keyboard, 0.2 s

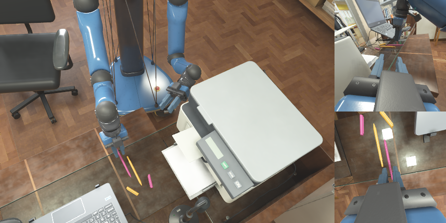R -122 1023 391, 14 95 -30, -87 -3 -48, 17. L 67 993 588, -56 9 -83, -74 39 54, 36. Camera 1077, 6 87 50, 100 -7 0

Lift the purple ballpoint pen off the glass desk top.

R> d1 f1
